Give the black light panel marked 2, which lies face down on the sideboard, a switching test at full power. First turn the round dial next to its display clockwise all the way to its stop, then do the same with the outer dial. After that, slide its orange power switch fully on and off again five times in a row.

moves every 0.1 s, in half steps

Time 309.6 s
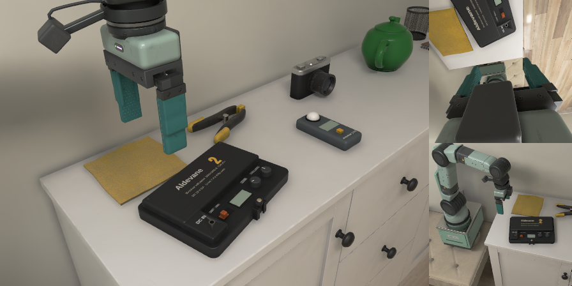C532 R476564358500600500564500423094e402514325

R500500500500500500460
R512510511500486500460
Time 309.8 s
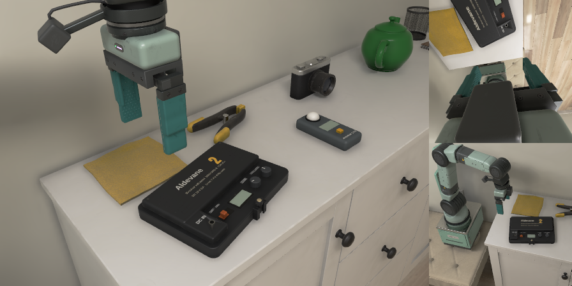C532 R476564358500600500564500423094e401514325

R534528526500462500460
R556550544500436500460
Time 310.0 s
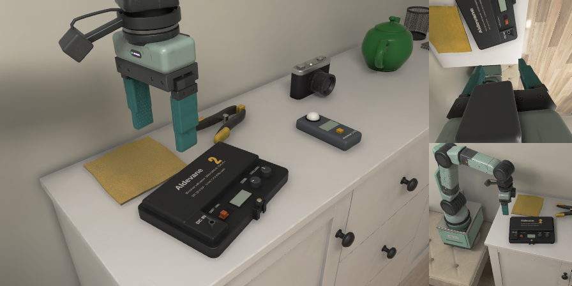C532 R481568361500600500577500436069e405515327

R572566557500416500460
R580574563500404500466
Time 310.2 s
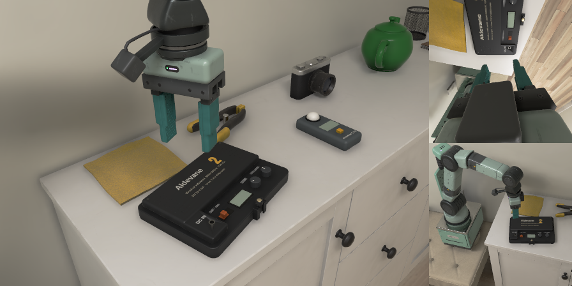C532 R487574366500600500590500456054e413517331

R582576564500398500500
R577576560501398498500
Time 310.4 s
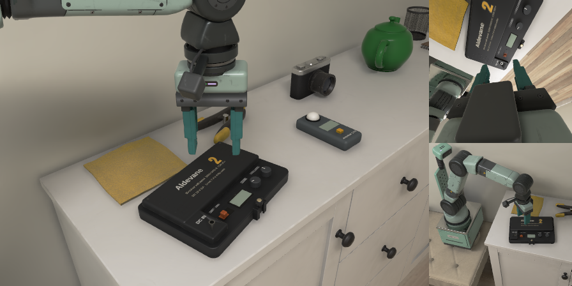C532 R495582373499600500600501493054e423521336

R573576555501398498500
R565574549501402498500
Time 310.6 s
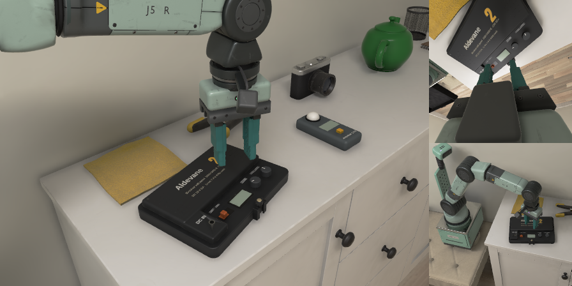C532 R505592380499600500592501539033e433526340

R553568541501410498500
R538556531501424498500
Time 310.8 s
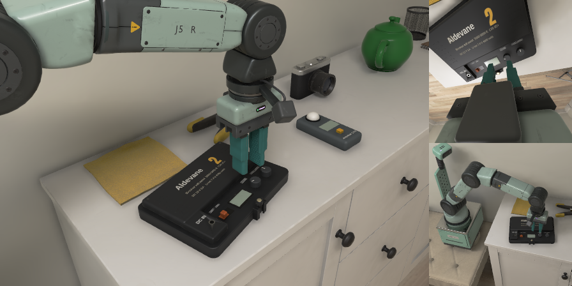C532 R510599385500600500575501567027e440530342

R524540519501446498500
R512524508500468500500
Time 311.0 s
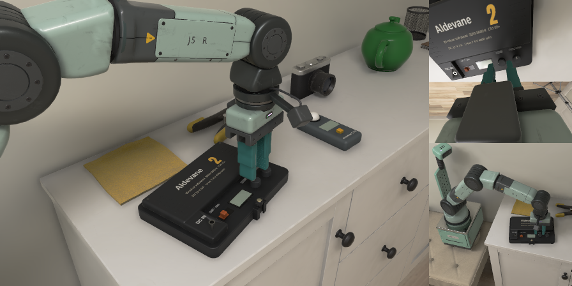C532 R512602386500600500564500577027e443533343

R505510503500486500500
hold
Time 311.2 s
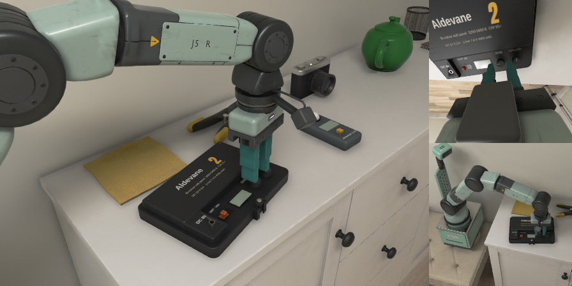C532 R513604386500600500559500581027e445534343

hold
hold
R500508500500502500500
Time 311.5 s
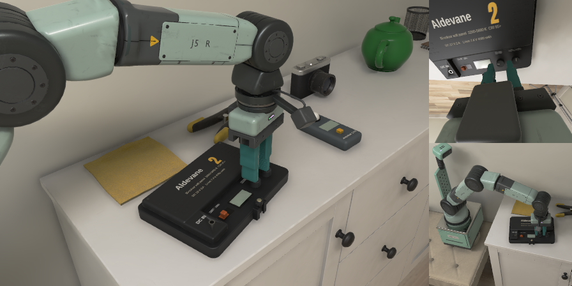C532 R513604386500600500559500581027e444534343

R500518500
R500522500
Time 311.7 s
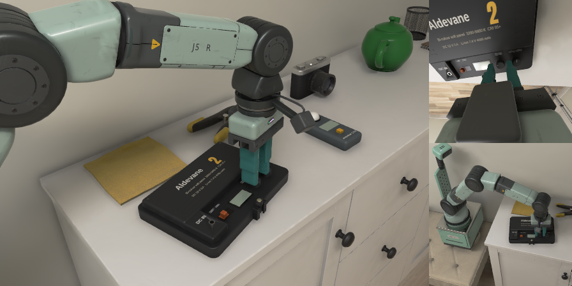C532 R513605386500600500560500580027e445534343

R500520500
R500516500
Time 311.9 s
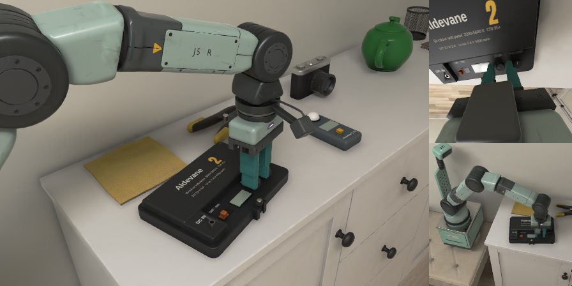C532 R513608386500600500560500580027e445534343

R501510498
R501504498
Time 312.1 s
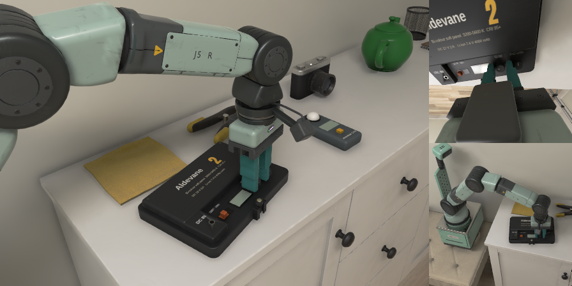C532 R513609386500600500560500580027e445535343

hold
hold
R499500502500500500497
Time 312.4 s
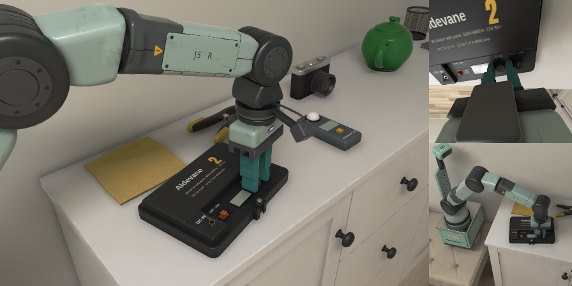C532 R513609386500600500560500580027e445535343

hold
R500500500
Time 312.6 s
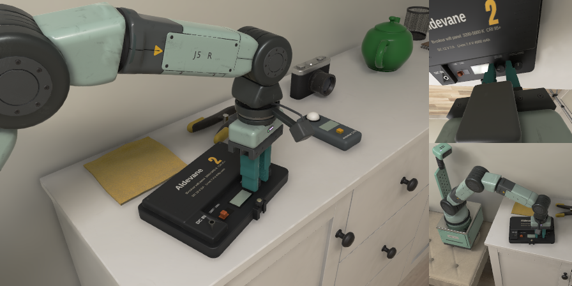C532 R512609386500600500560500580024e445535343

R500500500500500500497
hold
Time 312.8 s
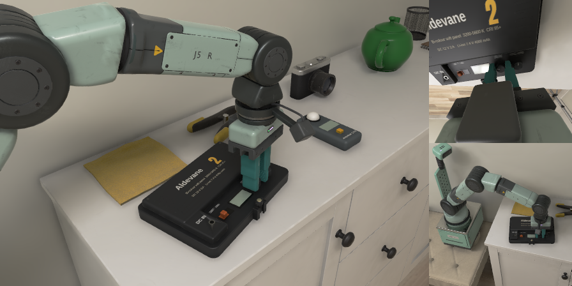C532 R512609386500600500560500580021e445535343

R500500500500500500497
hold
